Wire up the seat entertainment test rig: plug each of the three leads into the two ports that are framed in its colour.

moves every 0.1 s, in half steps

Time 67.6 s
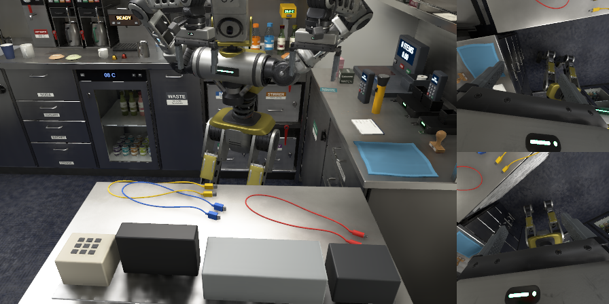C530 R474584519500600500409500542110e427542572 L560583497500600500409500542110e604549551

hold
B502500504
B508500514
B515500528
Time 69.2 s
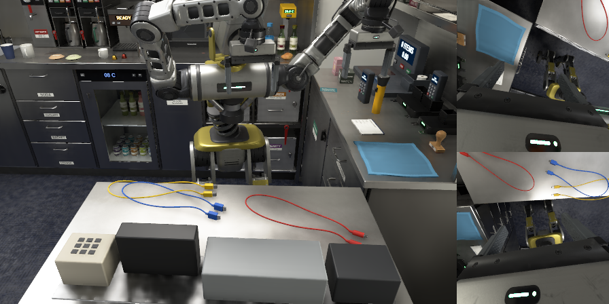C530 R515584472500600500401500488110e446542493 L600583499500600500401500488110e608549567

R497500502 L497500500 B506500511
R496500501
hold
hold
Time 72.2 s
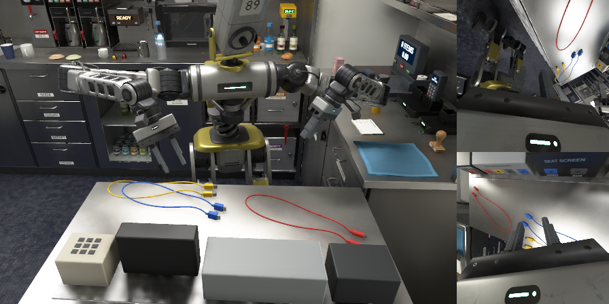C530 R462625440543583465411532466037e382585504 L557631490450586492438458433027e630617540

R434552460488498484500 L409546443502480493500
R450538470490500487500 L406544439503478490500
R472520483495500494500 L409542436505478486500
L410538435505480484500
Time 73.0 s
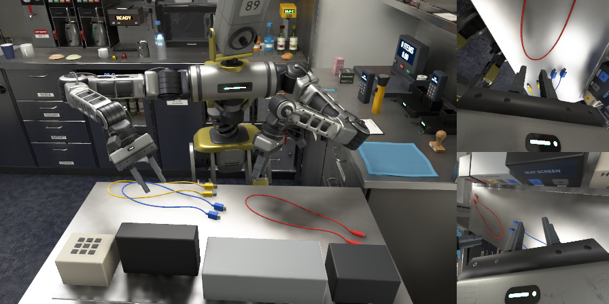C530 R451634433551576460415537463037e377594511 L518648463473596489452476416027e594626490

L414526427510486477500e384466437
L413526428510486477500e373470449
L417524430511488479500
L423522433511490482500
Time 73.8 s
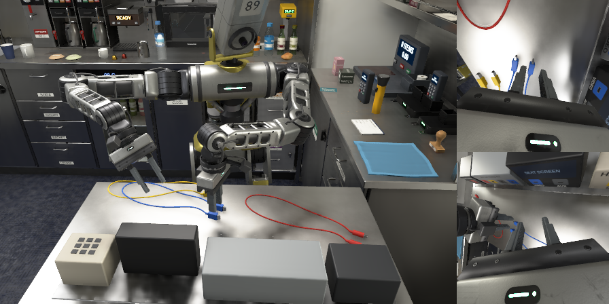C530 R451634433551576459415538463037e377595511 L489656439501600500460500408027e548613478

hold
hold
hold
hold
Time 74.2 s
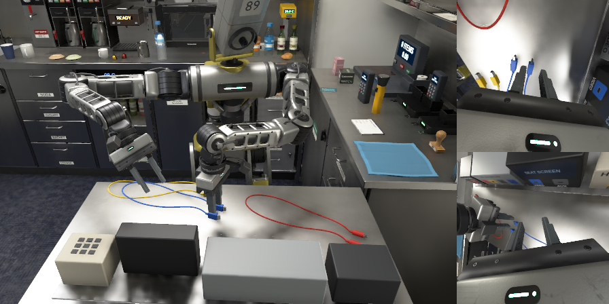C530 R451634433551576460415538463037e377595511 L489656438500600500460500408027e548614478

L503510500
L506522501
L507534502
L505540504
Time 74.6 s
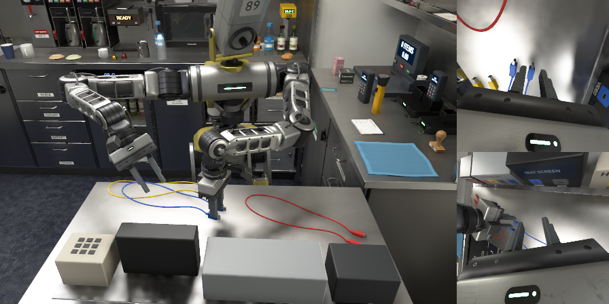C530 R451634433551576460415538463037e377595511 L490661439500600500460500408027e549616478

L501536502
L500524500
L500512500
L502502499500500500473
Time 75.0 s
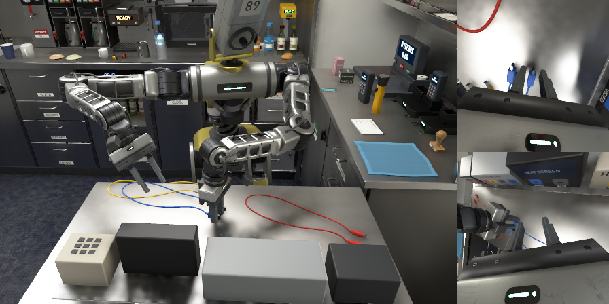C530 R451634433551576460415538463037e377595511 L490666439500600500460500408024e549619479

hold
L500500500
hold
R503500500 L500496500
R515506503504494495500 L500478500498502501500
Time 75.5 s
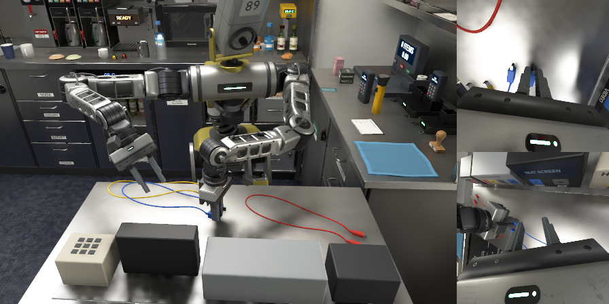C530 R451634433552576460415538462037e377595511 L490665439500600500460500408012e549619479

R529512508508488487500e504492489 L501458502492504503500
R542516513511484479500 L504454502483508508500
R551518517513480475500 L504458502475514514500e558492496
R551520517513480478500e506524475 L504468502474516515500
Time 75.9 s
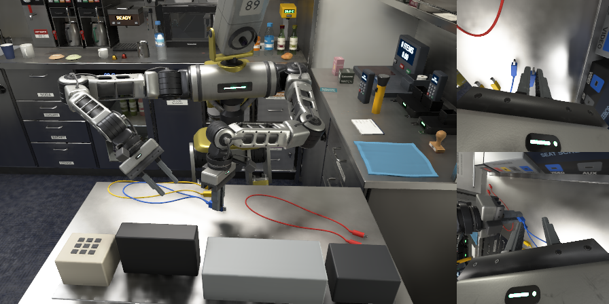C530 R461638436567569474428554456037e379594508 L491656439492599486453484413012e557617478

R538512511508486484500e504542479 L504480502483512511500
R523510510507490490500e503548488 L502492503489508506500e516504501
R515508506506492491500 L501496502489506506500
R518508507507492492500e507548490 L501496502490506507500e516504501
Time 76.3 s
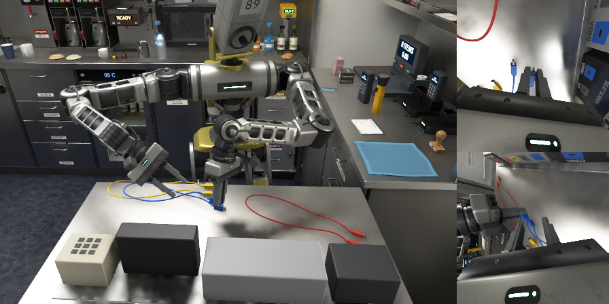C530 R466640438575565483436562454037e380602504 L491654440486596477449473418012e563617478

R519508505507494492500e510554487 L501496502492506506500
R516508505507494492500e508554494 L503494500492506506500
R516506505504494492500e511546492 L501494502490506507500
R518506507504494492500e512546493 L501496502490506507500
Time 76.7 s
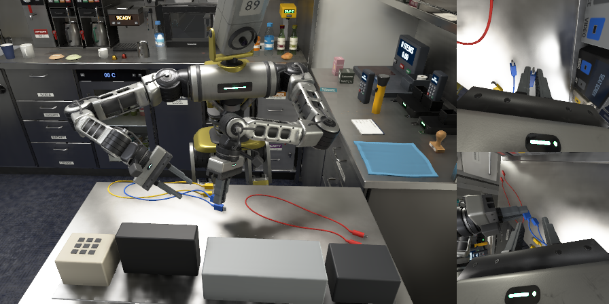C530 R470641440579561490442567454037e382613502 L491653440480594472447465422012e568619479

R523508507509490488500e522558486 L503496500489508508500
R542516513517484482500e543594477 L506494501479514516500
R555522516519480478500e563614474 L505494504473520521500
R547520515517482482500e559592482 L505494504477516520500
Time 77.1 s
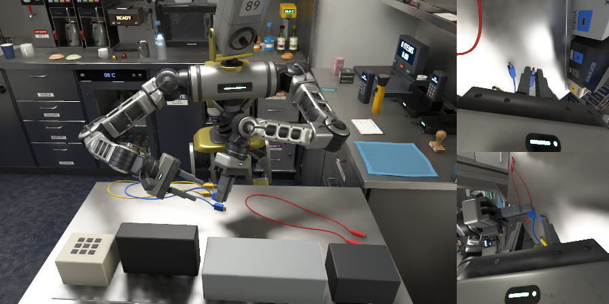C530 R479645442586550506457579456037e391632498 L493651440466585460444448435012e576623482

R527510509512488489500e542554488 L502494503485510514500
R511504504e519524495
hold
hold
hold
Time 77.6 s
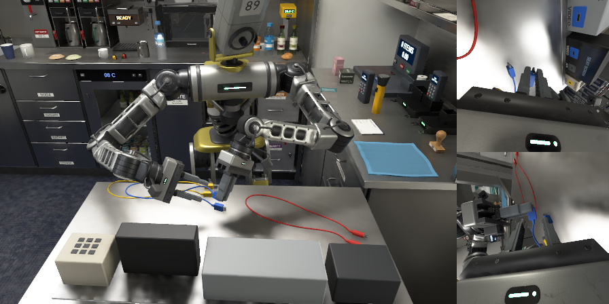C530 R481646443587547511461582458037e396639496 L493651441461582458445443439012e581625484

hold
R511504502
R524512505
R536518505
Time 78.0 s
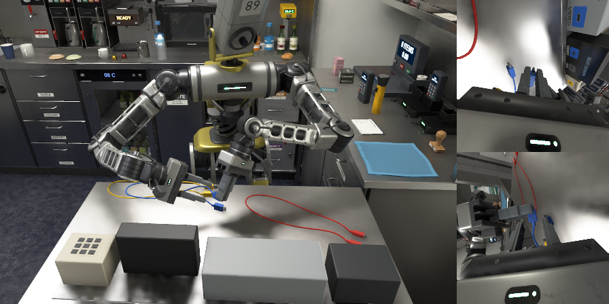C530 R485648444587547511461582457037e397640496 L493651441462582458445443439012e581625484

R542520506
R536518505
R522512503
R511506502
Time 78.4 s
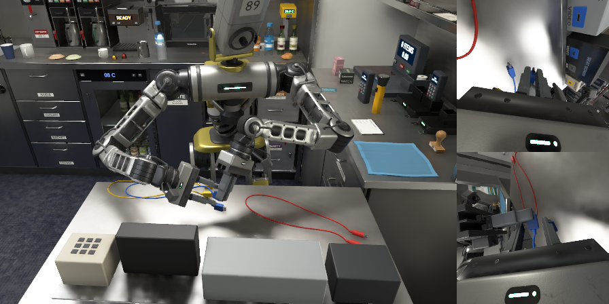C530 R491651445587547511461582457037e401643495 L493651441462582458445443439012e581625484

R503502500500500500463
hold
hold
hold
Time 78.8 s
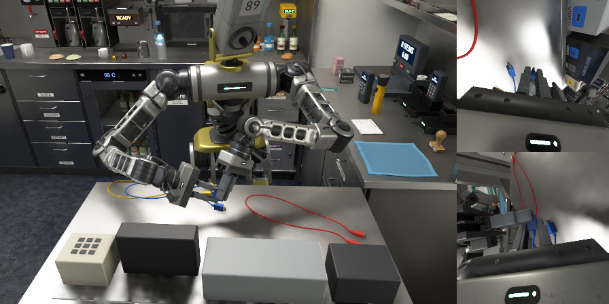C530 R491651445587548511461582457019e401643495 L493651441461582458445443439012e581625484

L500502500500500500514
hold
hold
hold
L501496502
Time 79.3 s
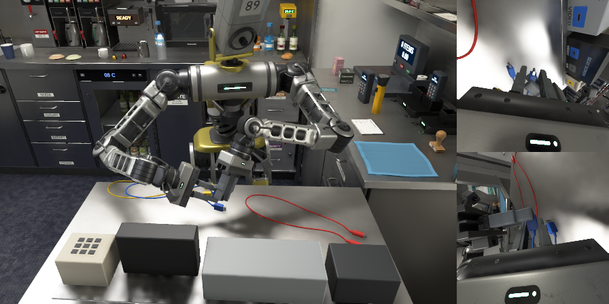C530 R491651445587547511461582457019e401643495 L493651441461582458445443439026e581625484

L509482508
L522462519
L548444526
L566438528e559466515
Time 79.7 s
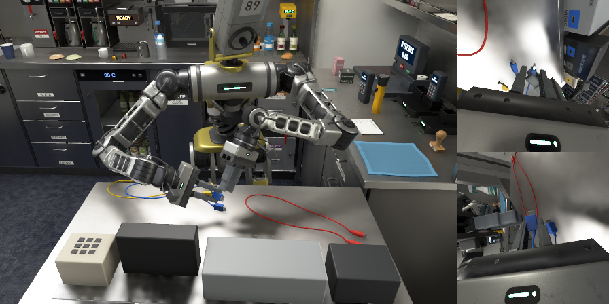C530 R491651445587547511461582457019e401643495 L498644444461582458445443439026e585622484

L549458518e554448512
Le535436503
Le519430498
Le516432501
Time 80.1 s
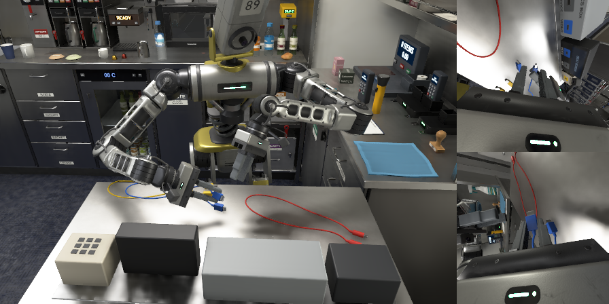C530 R491651445587547511461582457019e401643495 L504638447461582458445443439026e594609486

L502500499500500500500e511430502
Le505426504
Le502428506
L500498500e499428508
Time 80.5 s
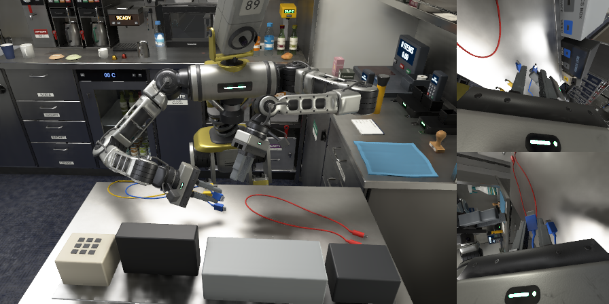C530 R491651445587547511461582457019e401643495 L504639447462582457445443439026e595594487

Le496428511
R499500498 L499500506502498499500e484430509
R497498490495506504500 L495510529513482490500e462444496
R494496482490514507500 L487522552525464481500e437462480
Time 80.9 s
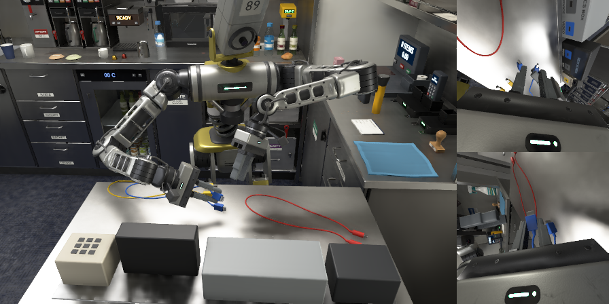C530 R491651444587548509460581457019e401642495 L504639449466584459447447434026e591580488

R490496470485520517500 L473532563531456479500e413474471
R486494458481526522500 L461536565533456480500e400486471
R484492449479532529500 L456540564535456483500e399502474
R483492448480536530500 L451540565537456487500e403502481
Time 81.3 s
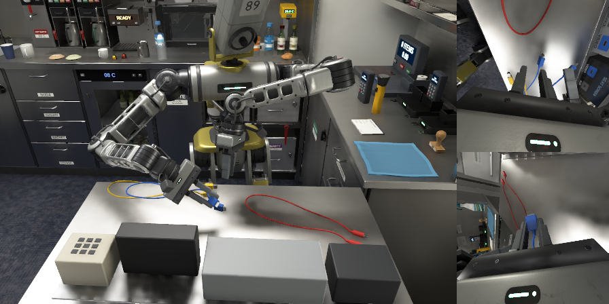C530 R488650436578561486440567457019e398638493 L496647463491596474467472410026e571577482

R484490449482534529500 L450540563537458489500e390448511
R483492455483530528500 L456536554532462493500e390418534
R485494464488524524500 L467524535523470497500e420444531
R490494470492520519500 L478516524516480501500e455478517
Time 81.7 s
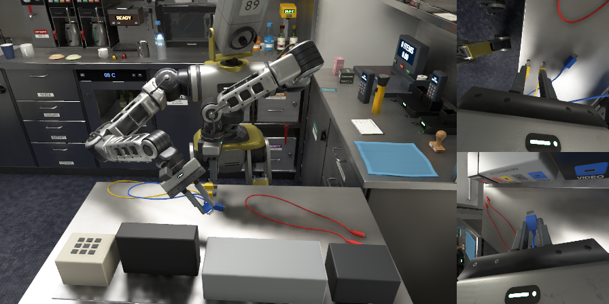C530 R485648426559572463419548466019e400633488 L487654474501600496493496400026e550566485

R496498478495514514500 L490508513508490501500e480492507
R498498487496508508500
R498498494498504504500 L500500500
R499500498
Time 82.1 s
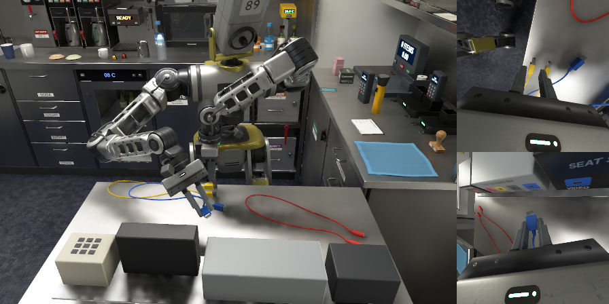C530 R484647423550575456414541471019e402632486 L485655475500600500497500400026e547565486

hold
hold
hold
R494506495498506507500
R484514489497512512500
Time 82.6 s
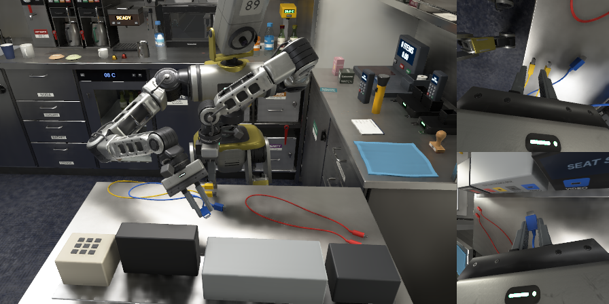C530 R483648422548575455412539472019e402632486 L485655475500600500497500400026e547565486

R474522482496520521500
R465528477495526529500
R458530472494530532500
R457532470495532534500
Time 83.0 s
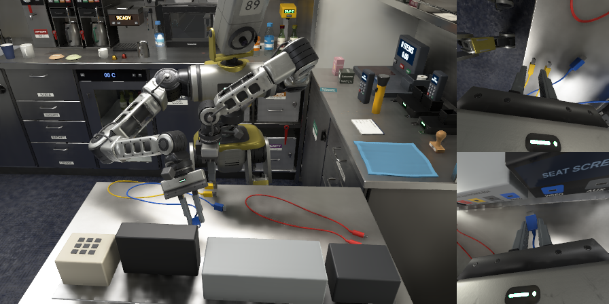C530 R476653417524580446403521487019e404632483 L485655475500600500497500400026e547565486

R461530472499530531500
R467526473499524526500
R476516475501516517500
R486510478500510510500
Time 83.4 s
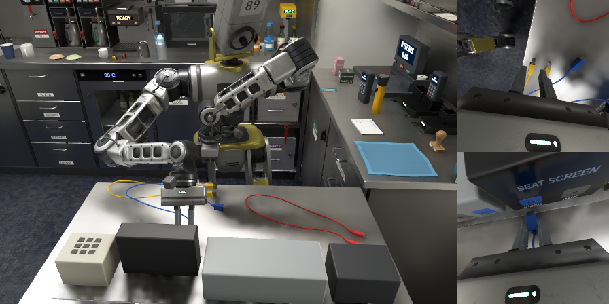C530 R469659411499582443400502505019e410631479 L485655475500600500497500400026e547565486

R494504482501504504500
R498502484
R499500486
R500500487
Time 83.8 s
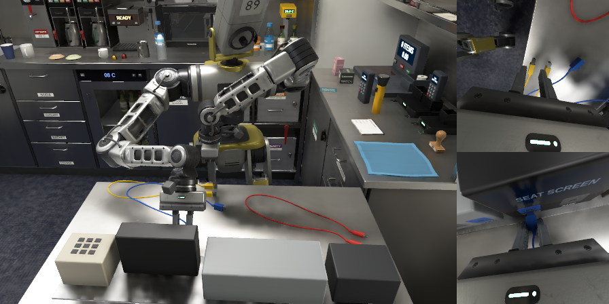C530 R468659408496582443400500507019e412631477 L485655475500600500497500400026e547565486

R500498487
R498500484
R498500481
R499500478
